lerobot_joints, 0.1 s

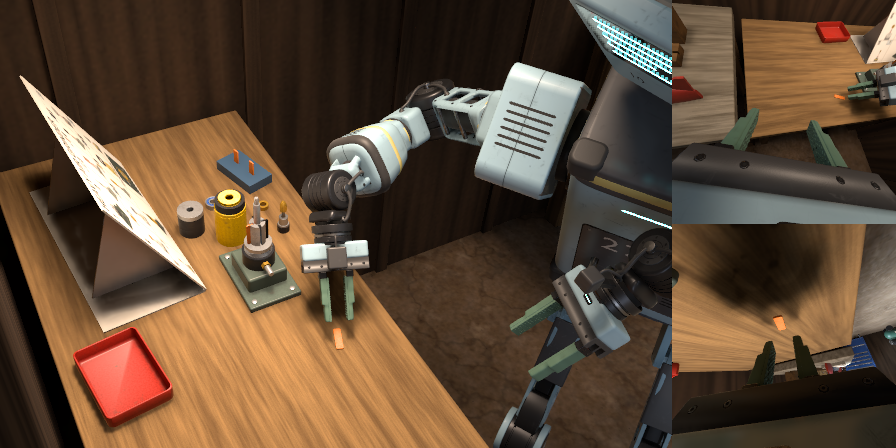R joints -29 38 48 125 -87 61 -54, 287 -448 47, 56 43 -71, -61 79 0, 26. L joints 136 5 -102 130 50 -63 -88, 343 -126 226, 45 -55 -70, -78 -63 -1, 68. Torso joints 413. Base. Camera 1080 -54 1078, -65 -34 -68, -49 87 4
{"right_j1.pos": -29.5, "right_j2.pos": 38.2, "right_j3.pos": 47.6, "right_j4.pos": 124.8, "right_j5.pos": -87.5, "right_j6.pos": 60.6, "right_j7.pos": -54.0, "right_grip.pos": 23, "left_j1.pos": 136.3, "left_j2.pos": 4.7, "left_j3.pos": -101.9, "left_j4.pos": 130.5, "left_j5.pos": 49.9, "left_j6.pos": -62.6, "left_j7.pos": -88.2, "left_grip.pos": 62, "t1.pos": 412.7, "forward.pos": 0.0, "left.pos": 0.0, "turn_left.pos": 0.0}

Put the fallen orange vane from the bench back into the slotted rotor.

{"right_j1.pos": -28.3, "right_j2.pos": 38.1, "right_j3.pos": 44.7, "right_j4.pos": 123.4, "right_j5.pos": -89.0, "right_j6.pos": 59.0, "right_j7.pos": -54.6, "right_grip.pos": 23, "left_j1.pos": 136.3, "left_j2.pos": 4.7, "left_j3.pos": -101.9, "left_j4.pos": 130.4, "left_j5.pos": 49.9, "left_j6.pos": -62.5, "left_j7.pos": -88.2, "left_grip.pos": 62, "t1.pos": 412.7, "forward.pos": 0.1, "left.pos": -0.3, "turn_left.pos": 0.0}
